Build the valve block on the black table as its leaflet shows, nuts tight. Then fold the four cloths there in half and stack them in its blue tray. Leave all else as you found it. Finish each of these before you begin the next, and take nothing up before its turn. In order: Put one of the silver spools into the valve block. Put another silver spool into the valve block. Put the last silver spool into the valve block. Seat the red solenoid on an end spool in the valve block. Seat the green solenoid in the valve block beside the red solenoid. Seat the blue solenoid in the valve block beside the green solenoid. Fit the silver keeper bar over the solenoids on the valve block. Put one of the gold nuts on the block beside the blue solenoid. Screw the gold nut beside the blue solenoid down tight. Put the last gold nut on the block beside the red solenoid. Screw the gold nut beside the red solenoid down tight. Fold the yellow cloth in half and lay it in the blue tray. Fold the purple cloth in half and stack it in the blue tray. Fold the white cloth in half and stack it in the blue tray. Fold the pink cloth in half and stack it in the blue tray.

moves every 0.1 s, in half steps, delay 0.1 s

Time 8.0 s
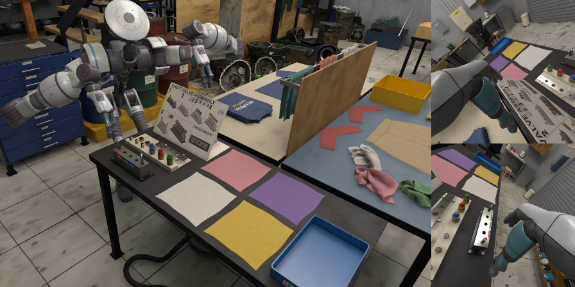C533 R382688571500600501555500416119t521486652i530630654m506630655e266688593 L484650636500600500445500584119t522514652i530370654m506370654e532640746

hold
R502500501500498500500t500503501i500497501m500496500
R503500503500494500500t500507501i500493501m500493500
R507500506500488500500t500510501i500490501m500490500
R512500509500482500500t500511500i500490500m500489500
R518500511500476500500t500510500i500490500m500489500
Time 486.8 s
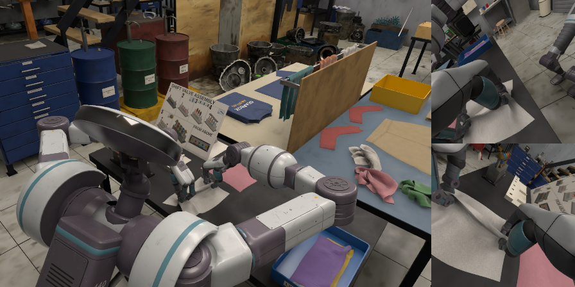C533 R507732529500600500425500566000t524552647i529571650m506575651e595655425 L477723496500600499426500567000t521454654i529435655m504436655e347669521

R500504500t501512496i500489497m500494499
Rt501513496i500488497m500495500
R500506500t501515495i500486496m500495500
Rt501516494i499485495m500494499
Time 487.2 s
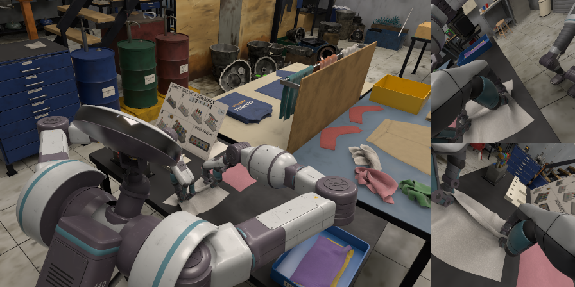C533 R507732529500600500425500566000t524553648i530571652m506568650e595655425 L477723496500600499426500567000t521454654i529435655m504436655e347669521

Rt501518493i499483494m501494498
Rm501494499
R502506501t501519492i500482493m501494498
Rt501520492i500482493
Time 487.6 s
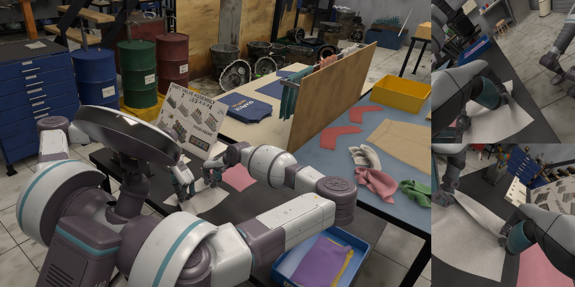C533 R507732529500600500425500566000t524553649i529570653m506565652e595655425 L476723496500600500426500567000t521454654i529435655m504436655e347669521

Rm500493497
Rt501521491i500481493
hold
R500506500m500493497
Rt501522490i498481492
hold
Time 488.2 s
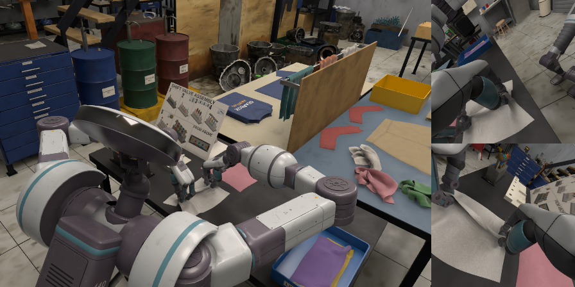C533 R507731529500600500425500566000t524552650i531569654m506563652e595655425 L476723496500600499426500567000t521454654i529435655m504436655e347669521

Rt501523490i498481492m501494497
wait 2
R502502501498502499500i498480492m500493497
R500498500 L500498500
R500490500 L500496500
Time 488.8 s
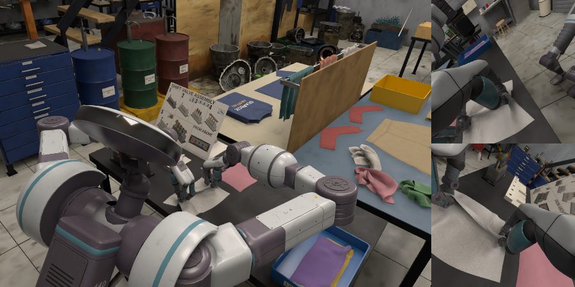C533 R507731529500600500426500567000t523552650i529569654m506562652e595655425 L476723496500600499426500567000t521454654i529435655m504436655e347669521

R500482500t503524489i501479491m501493497 L500494500
R502474501 L500494500
R500470500 L500492500
R500466500 L500488500
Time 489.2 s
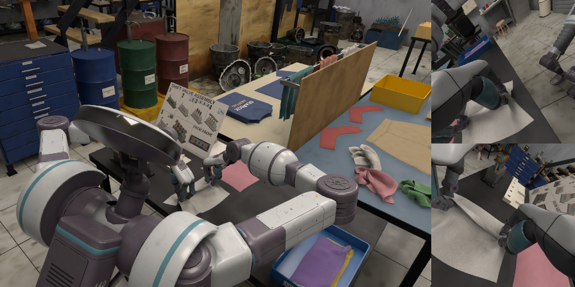C533 R507727529500600500426500567000t523552650i529569654m506562652e595653425 L476722496499600499426500567000t521454654i529435655m504436655e347669521

R500462500t502525489e501474496 L500482500
R500456500 L500472500
R499450502 L500462500e501480502
R500444500i499479491 L500454500e503478503
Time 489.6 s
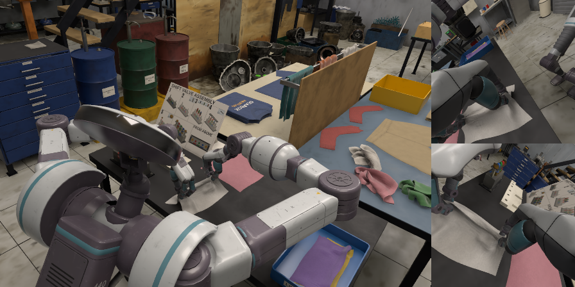C533 R507719529500600500426500567000t523552650i530569654m506562652e595649424 L476717496500600500426500567000t521454654i529435655m504436655e347668521

R502440501t502525489 L500450500e503476503
R500440500i500478491 L500446500
R499440502m501492497 L501446498
R499442502i500478490 L500448500
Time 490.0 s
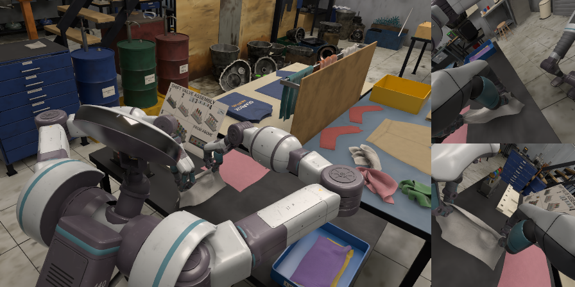C533 R507707529500600500426500567000t523552651i530569655m506562653e595644423 L476707496500600500426500567000t521454654i529435655m504436655e347663521

R500446500t502526488m501492496e496472499 L500450500
R500454500i498478490e496472499 L500454500
R500460500t503526488 L501460498
R500474500 L500474500
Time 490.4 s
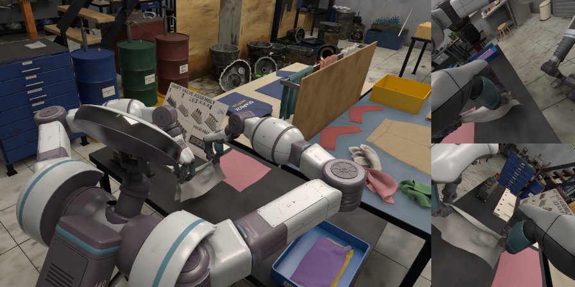C533 R507697529500600500426500567000t522552651i525569654m506560652e595639423 L476697495500600500426500567000t521454654i529435655m504436655e348659522

R500480500 L500482500
R500494500 L500492500
Le500492500
R500500500
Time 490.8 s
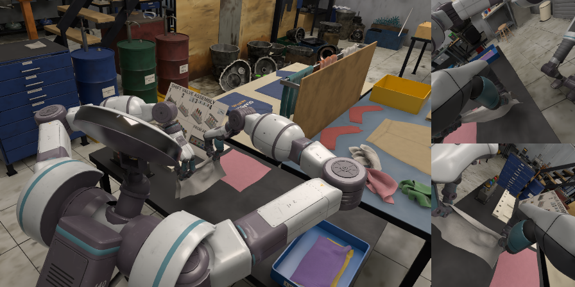C533 R507694529500600500426500567000t523552651i525569654m506560652e594637423 L476693495499600500426500567000t521454654i529435655m504436655e349658522

hold
hold
hold
hold
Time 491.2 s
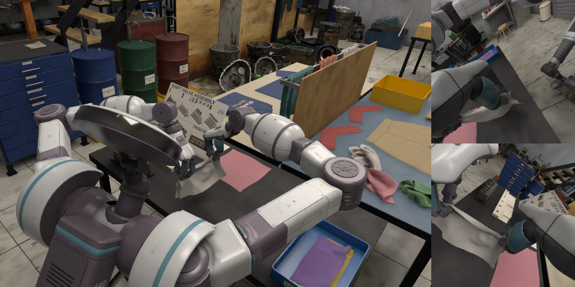C533 R507693529500600500426500567000t523552651i525569654m506560652e594637423 L476693495499600499426500567000t521454654i529435655m504436655e349657522

hold
R504500499 L505500497
R507502496 L508502494
R517504490 L517504490
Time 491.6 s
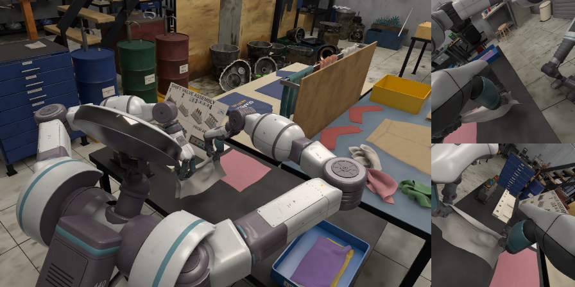C533 R507693529500600500426500567000t523552651i525569654m506560652e594637422 L477693495500600499426500567000t521454654i529435655m504436655e349657522

R523506485 L523506485
R532506482 L532506482500498500500
R539508477e520506466 L539508477
R547508473500498500500e521506462 L547510471
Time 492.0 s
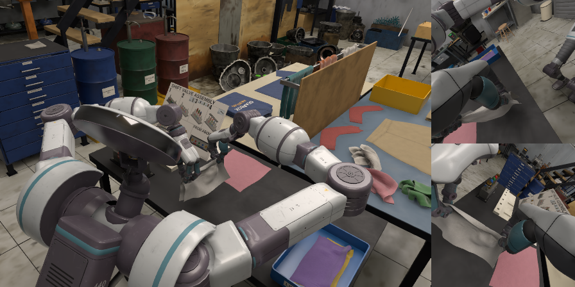C533 R512695526500600500426500567000t523552651i525569654m506560652e597639419 L482695492499600500425500566000t521454654i529435655m504436655e353658524

R550510468e525508455 L553512467e554498521
R557512466 L557512466e556496521
R562512463 L562510463e563496521
R565512459 L565512459e575500520
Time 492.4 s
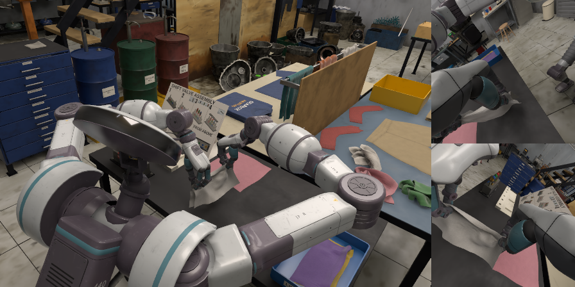C533 R523697519500600500425500566000t523552651i525569654m506560652e602641409 L493697485499600500425500566000t521454654i529435655m504436655e365658528

R567514458 L570514457501498498500e578500519
R572514455 L572516455e583498516
R574514456498498499500 L573516451
R575514454 L576514450
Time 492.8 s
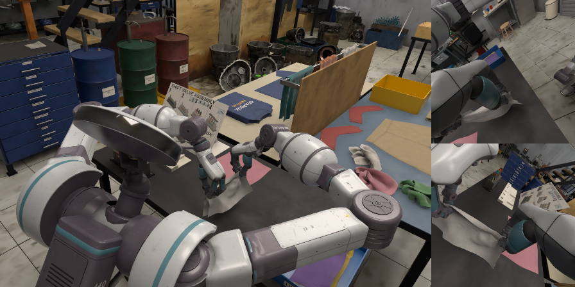C533 R537700510500600500425500566000t523552651i525569654m506560652e607644396 L507700477499600500424500566000t521454654i529435655m504436655e381657532

R575516452 L578514450
R578514450e515514429 L578514450e594498505
R576514450e512510431 L578514450e591494502
R575512452e510510432 L576514450e594496496
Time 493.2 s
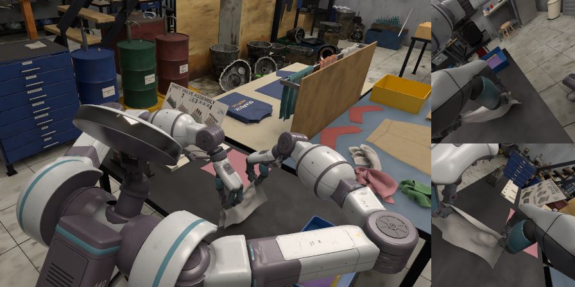C533 R552703500500600500425500566000t523552651i525569654m506560652e611648382 L522703466499600500425499566000t521454654i529435655m504436655e400658534

R573512451e507514436 L574512449e591500493
R573512453e506512438 L573512451501498498500e590500489
R571512453e504510441 L571510451e587498486
R566512454498498499500e502510445 L568510454e581500484
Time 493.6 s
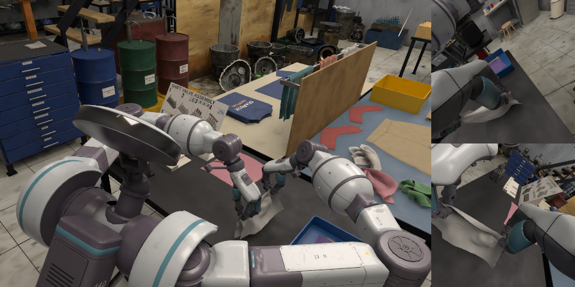C533 R567705491500600500425500566000t523552651i525569654m506560652e612651368 L537705456499600500424499565000t521454654i529435655m504436655e419657533

R564508455e503508449 L563508457e573500482
R558508460e500508454 L559508458e569500481
R554506461e499506456 L555506459e565500480
R550504462e499504458 L550504462e559498481
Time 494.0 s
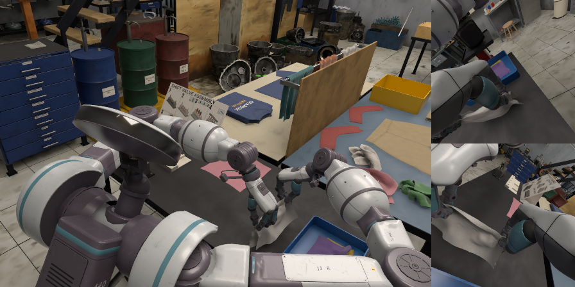C533 R579707481500600499424500565000t523552651i525569654m506560652e613653358 L550707447499600500424500565000t521454654i529435655m504436655e435657529

R547502463500500500500e498506462 L547504463
R543502464e497502466 L545502463
R543504464 L543504464
R543502464 L542502466
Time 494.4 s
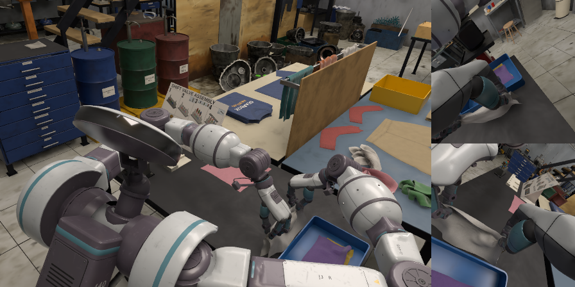C533 R589707474500600500424500565000t523552651i525569654m506560652e612654350 L559708439499600500424500565000t521454654i529435655m504436655e447657525

R541504463 L540506465500498500500
R540502467 L542502466
R540502467 L540502465
R540504467 L538502467e541498478
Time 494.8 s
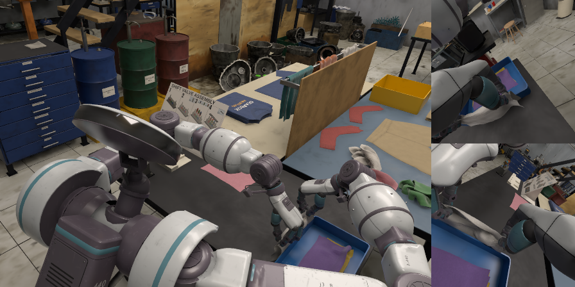C533 R597708467500600500424500565000t523552651i525569654m506560652e611655343 L568709432499600500424499564000t521454654i529435655m504436655e457657520

R538504467 L537504469e542496476
R538504467 L537504471e540498475
R537502471 L537504471e540500474
R534504472 L533504471e535502476
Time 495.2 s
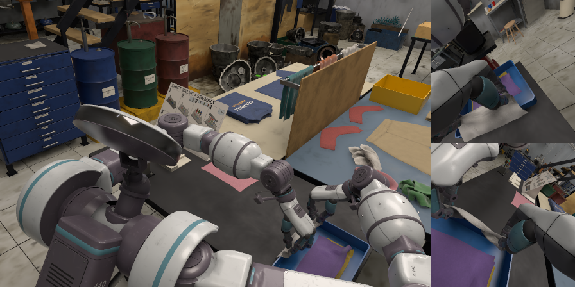C533 R605709460500600500424500565000t523552651i525569654m506560652e610655337 L575709426499600500424499564000t521454654i529435655m504436655e466656515

R530506475 L530504473e530502479
R527506478 L529504477e526502482
R524506480 L527506476e526502480
R524508480 L526508480e526504480
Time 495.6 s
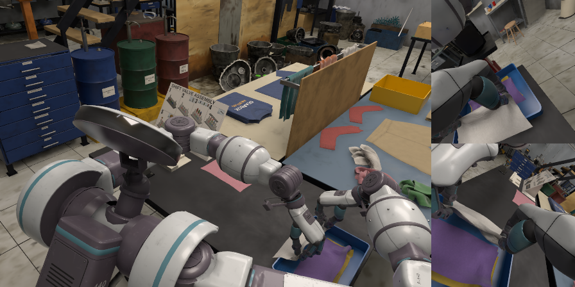C533 R611710455500600500424500565000t523552651i525569654m506560652e609656333 L582710420499600500424500564000t521454654i529435655m504436655e473657510

R522508481 L525510478e524506482
R519510482 L524510482e521506483
R518508486 L519508482e519504484
R513506489 L513506489e511502490
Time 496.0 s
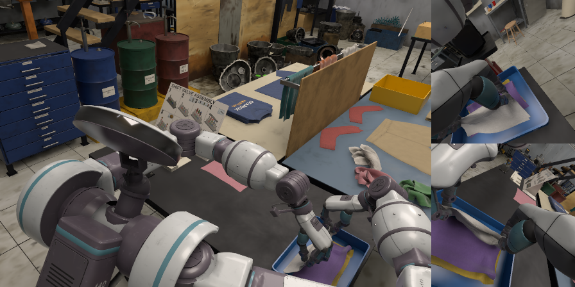C533 R615712451500600500424500565000t523552651i525569654m506560652e609656331 L587712416499600500424500564000t521454654i529435655m504436655e478658506

R508504494 L508506494e505502495
L505502497
hold
R500500500
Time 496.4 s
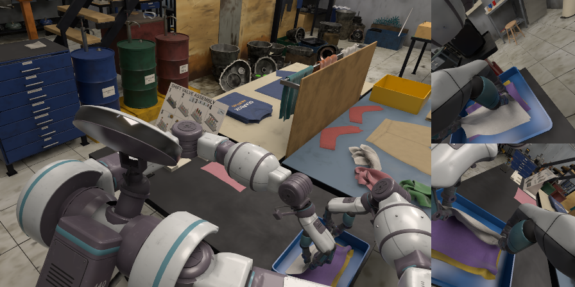C533 R617712450500600499424500565000t523552651i525569654m506560652e609657330 L588713415500600500423500564000t521454654i529435655m504436655e480658504

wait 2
R505502497 L503502497
R508506492 L508506492
R516510488 L514510487
R519514484 L517512484
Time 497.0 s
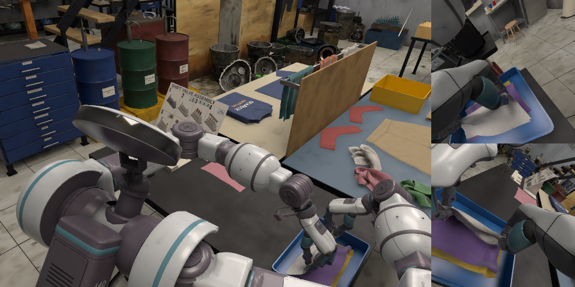C533 R618713449500600499424501565000t523552651i525569654m506560652e608657330 L589714414500600500424500564000t521454654i529435655m504436655e481658504

R521516483 L519514482
R519516482 L519516482
R516514486 L516516486
R516514488 L514514487
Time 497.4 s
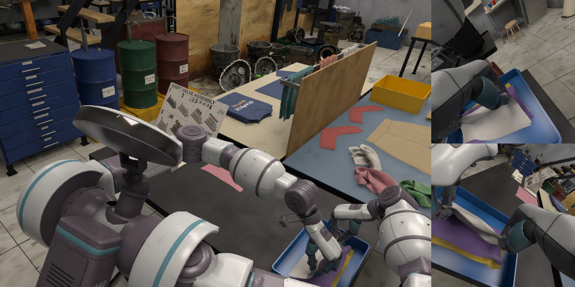C533 R622716445500600500424500565000t523552651i525569654m506560652e608657328 L593717411499600500423500564000t521454654i529435655m504436655e484660500

R513516489 L514514487
R513516489 L514516487
R511516490 L513516489e509504490
R510516492 L509516490e509502490
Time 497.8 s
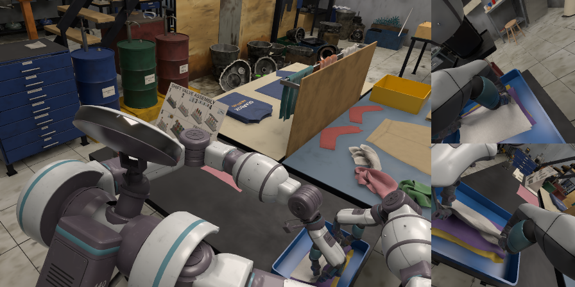C533 R624719443500600500424500565000t523552651i525569654m506560652e608658327 L596720408499600500423500564000t521454654i529435655m504436655e487662497

R508514494 L508514494
R506514493 L505514495
R505514495 L505514495
R505512495 L505512495
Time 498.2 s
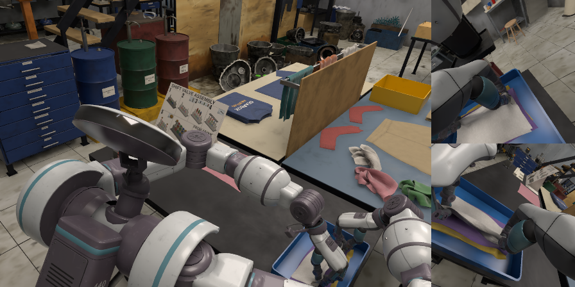C533 R626722442500600499424500565000t523552651i525569654m506560652e607658326 L597723407500600500424500564000t521454654i529435655m504436655e489663495

R503510497 L505510497
R502508499 L502506499
hold
hold
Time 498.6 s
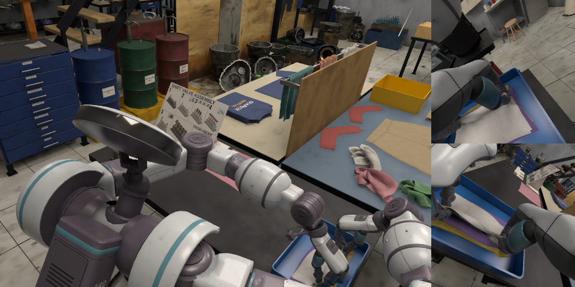C533 R627724441500600500424500565000t523552651i525569654m506560652e607659326 L598725406500600500423500564000t521454654i529435655m504436655e489665495

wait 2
Lt505464484m502511494
Rt501515494i504485494m500501499 Lt503475490i500515493m502504496
R501500498t499494500i504504499m500513501 L501500498t501497497i501493500m501490499
Rt498479502i503516500m500519501 Lt500513499i500489498m501482500
Rt497475502i501518500m500525502 Lt500518500i500481499m500484500
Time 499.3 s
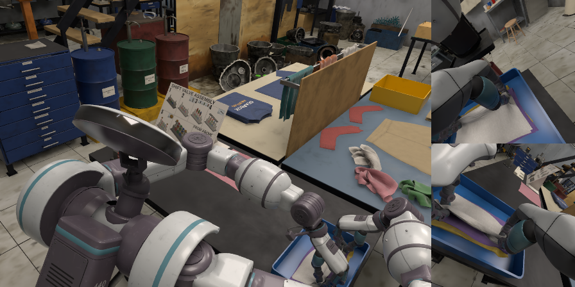C533 R627724441500600499424501565000t523550651i529571654m506567652e607659326 L598725406500600500423500564000t522451652i530432655m506430654e489665495

Rt499481502m500516502 Lm500488501
Rt500493501i500505500 Lt500507501i500491501
Lt500501500i500499500m500499500
Rt500501500i500499500 Li500501500
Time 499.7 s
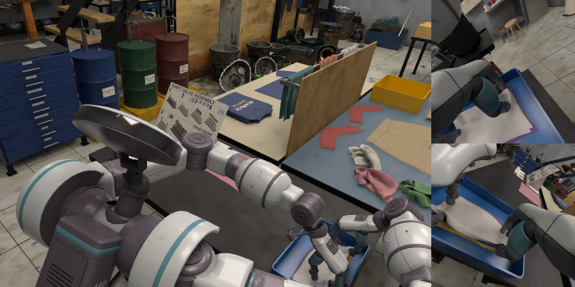C533 R627724441500600499424500565039t521528653i530588654m506587655e607659326 L598725406500600500423500564034t521469653i530415655m506415655e489665494

Lt500499500
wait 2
R502498499 L502498499
hold
R503498497 L503498497
L502498499
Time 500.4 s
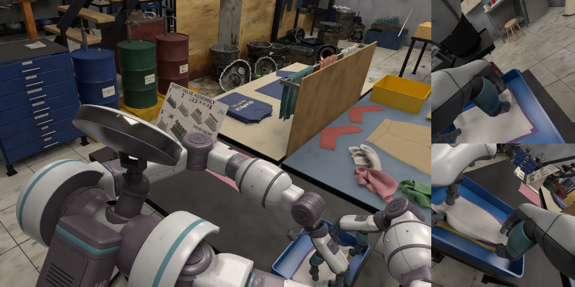C533 R627724441500600499424500565037t521529653i530587654m506587655e607659326 L598724405500600500423500564032t521468653i530416654m506416654e490665494

R503498497 L503496497
R502498499 L504496499
R505496497 L503496497
R505494497 L503496497
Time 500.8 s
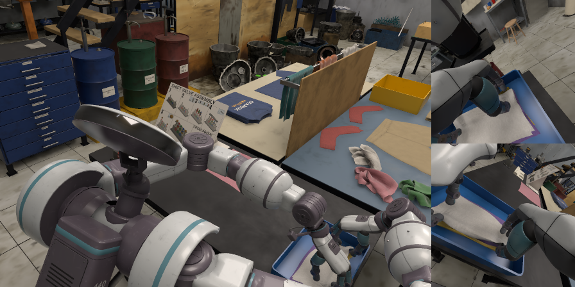C533 R627723440500600499424500565037t521529653i530587654m506587655e607659326 L599724405500600500423500564032t521468653i530416654m506416654e490664494

R505494497 L503494497
R503494497 L505494497
R503492497 L505492497
R505488495 L507490496
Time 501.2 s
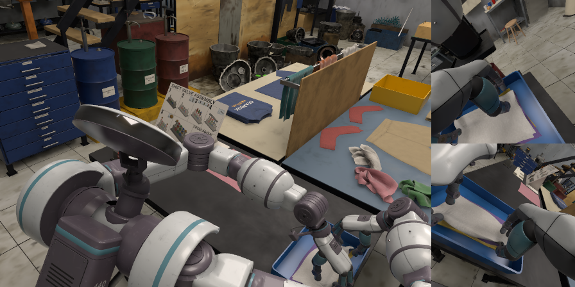C533 R628722440500600499424500565037t521529653i530587654m506587655e607658325 L600722404500600500423500564032t521468653i530416654m506416654e491664493

R510486492 L510486492
R513482491 L511482490
R513476489 L511478489e511484489
R511472490e499490496 L511474490e509482490
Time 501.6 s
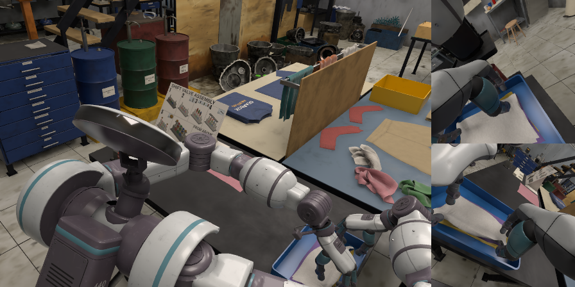C533 R630719438500600500424500565037t521529653i530587654m506587655e607658325 L602719403499600500423500564032t521468653i530416654m506416654e492663491

R506470493 L508470494e506482493
R499464502 L499464502e499480502
R492458506 L492458508e494478509
R486448513 L483450516e482474520
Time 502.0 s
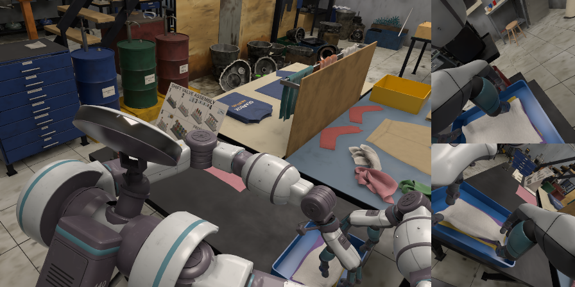C533 R631712437500600500424500565037t521529653i530587654m506587655e607657324 L602713402500600500423500564032t521468653i530416654m506416654e494659490

R481444516 L476444520e479470523
R479446517 L473446524e474472528
R479448517 L473450522e474472526
R484462514 L479460517e478470521
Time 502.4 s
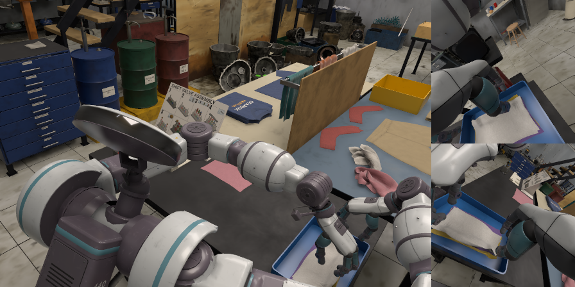C533 R627701440500600500424501565037t521529653i530587654m506587655e607655325 L598702406500600500423500564032t521468653i530416654m506416654e490653494

R489472510 L486472513e487468511
L492486506e490478508
R499496502 L498496501e498490501
hold
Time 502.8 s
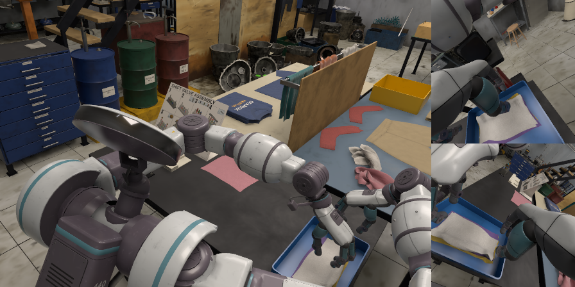C533 R625696442500600499424501565037t521529653i530587654m506587655e608654327 L595697408500600500423500564032t521468653i530416654m506416654e487648497

hold
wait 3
R498500499
hold
hold
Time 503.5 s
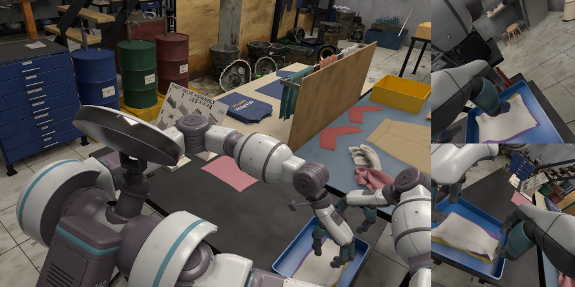C533 R625697442500600499424500565037t521529653i530587654m506587655e608654327 L595697408500600500423500564032t521468653i530416654m506416654e487648497

hold
R499500504t500496500i500503500m500503500 L499500504t500504500i500496500m500496500
R495500509t500493500i500507500m500507500 L495500509t500508500i500492500m500492500
R491500518t500490500i500510500m500510500 L491500518t500510500i500490500m500490500
R486502527t500490500i500511500m500510500 L486500527500502500500t500511500i500489500m500489500
R482502537i500507500 L482502537t500509500i500491500m500491500
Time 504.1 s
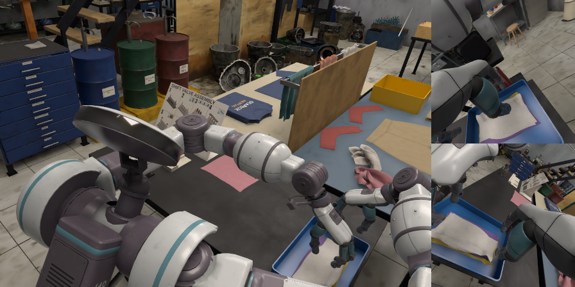C533 R625697444500600500424500565050t521523653i530593654m506594655e608654328 L594697410500600500424500564047t521475653i530409654m506408654e486648498

R476502543500502500500t500496500 L476502543
R474502551 L472502550e459504537
R470502558e509490542 L470500556e457500536
R466502563 L468502566e452506539
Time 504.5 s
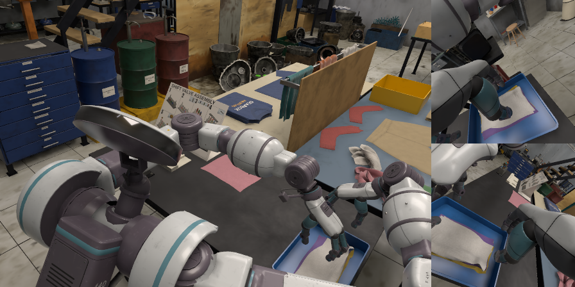C533 R620697452500600499425500566064t521516653i530600654m506600655e609654334 L590698418500600500424500565064t521484653i530400654m505400654e479649504

R463500569 L463502569e448508540
R459504574 L459504574e443516543
R458502580 L458502578500502500500e439512542
R457504582 L457506584e437518541
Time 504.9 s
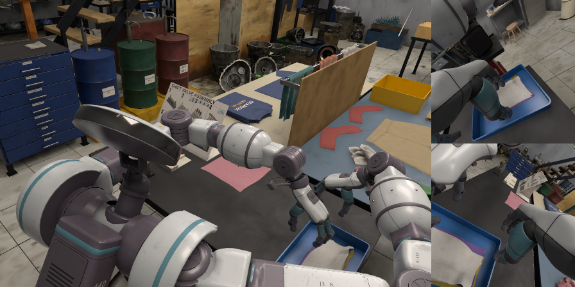C533 R613697466500600499425501566064t521516653i530600654m506600655e611652345 L583698432500600500424500565064t521484653i530400654m505399654e469651513

R456502586 L454502585e431510539
R454504587 L452504586e434514536
R453502591502502499500 L453502591e433512534
R453506591 L450506592e429516533
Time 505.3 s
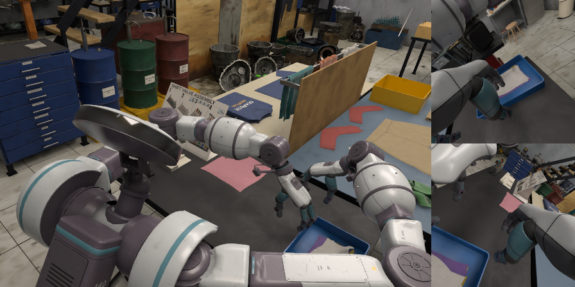C533 R604698483500600499425501566064t521516653i530600654m506600655e613651360 L574698449501600500425501566064t521484653i530400654m505399654e455654521

R452504593 L452504593e430514529
R450504592 L453504591499502502500e436514524
R451506590 L451504590e432514523
R453506589500502500500 L451504590e432512521
